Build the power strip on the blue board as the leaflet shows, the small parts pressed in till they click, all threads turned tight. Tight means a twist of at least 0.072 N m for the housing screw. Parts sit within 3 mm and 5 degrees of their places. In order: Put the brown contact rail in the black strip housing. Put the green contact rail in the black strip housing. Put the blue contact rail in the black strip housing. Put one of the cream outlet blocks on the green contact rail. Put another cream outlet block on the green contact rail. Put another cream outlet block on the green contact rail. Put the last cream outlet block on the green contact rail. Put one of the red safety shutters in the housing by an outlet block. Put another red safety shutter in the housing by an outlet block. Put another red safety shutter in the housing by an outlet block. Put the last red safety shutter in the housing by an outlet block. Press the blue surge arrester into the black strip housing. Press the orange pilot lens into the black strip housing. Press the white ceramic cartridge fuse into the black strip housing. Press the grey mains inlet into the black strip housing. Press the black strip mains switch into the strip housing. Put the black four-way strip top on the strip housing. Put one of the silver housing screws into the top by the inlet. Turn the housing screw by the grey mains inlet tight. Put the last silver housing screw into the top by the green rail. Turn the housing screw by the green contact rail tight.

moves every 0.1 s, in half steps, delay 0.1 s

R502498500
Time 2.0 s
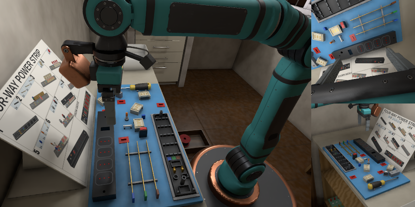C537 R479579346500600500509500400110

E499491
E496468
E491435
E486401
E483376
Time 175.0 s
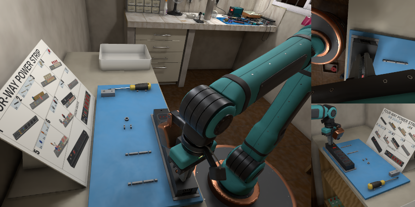C537 R529615320500600500412500453008

R502498501500640500500
R502498500500640500500
R502498500500632500500
R501498502500594500500
R501498502500550500500
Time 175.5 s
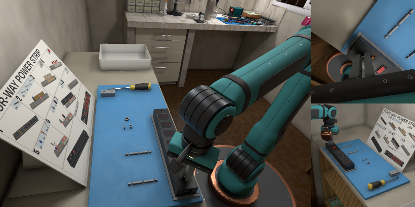C537 R530615320500600500414500552008

hold
hold
hold
hold
R501498501500454500510
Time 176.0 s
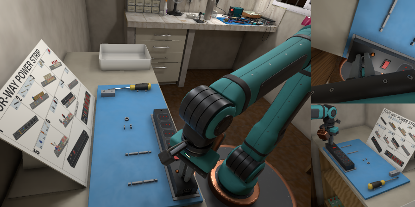C537 R530615320500600500428500569008

R501498501500406500506
R501498502500372500500
R503498501500362500500
R502498499500360500500
R502498500500360500500
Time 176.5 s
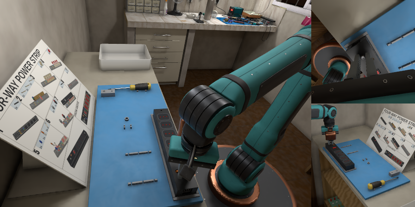C537 R529615320500600500400500503014

R502498500500360500500
R502496501500360500500
R502498501500360500500
R502498501500360500500
R501498502498360501500
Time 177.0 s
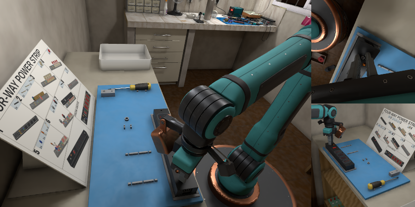C537 R529615320500600501447501415014

R503498501498360501500
R502498501498360500500
R502498502500360500500
R502498502500360500500
R502498501500360500500
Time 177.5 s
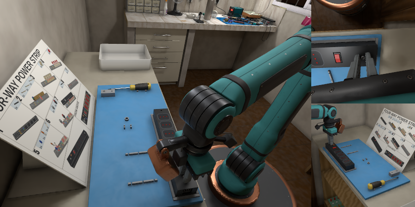C537 R529615320500600500547500412014

R502498501500360500500
R501498501500360500500
R501498502500360500500
R501498502499360498500
R502498500500360498500
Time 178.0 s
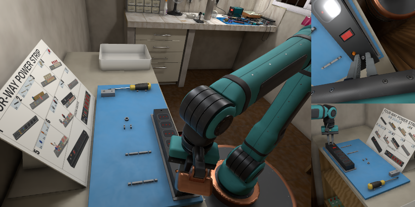C537 R529615320500600500600500496014

R502498500500360500500
R502496501500360500500
R502496501500360500500
R502498501500360500500
R501498502500360500500
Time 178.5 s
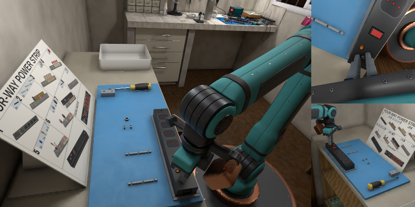C537 R529615320500600500554500584014

R501498502500360500500
R502498501500368500500
R502498500500406500500
hold
hold
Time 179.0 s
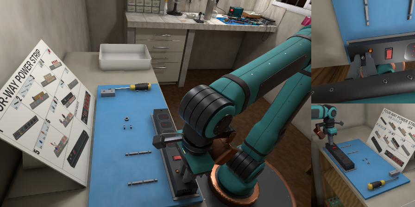C537 R530615320500600500467500595014

hold
hold
R502498501500546500486
R502498501500592500500
R502498501500628500500
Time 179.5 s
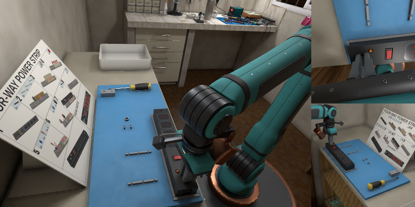C537 R529615320500600500477500597008

R502498502500638500500
R502498502500640500500
R502498501500640500500
R501498502500640500500
R501498502500640500500
